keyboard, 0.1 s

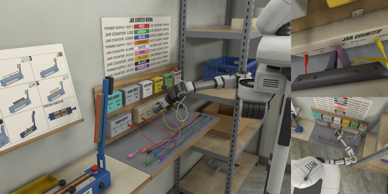R 66 558 1405, -56 72 42, 61 0 80, 15. Base. Camera 654, 0 32 95, 100 1 0

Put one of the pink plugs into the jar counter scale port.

> a1 w1 x15
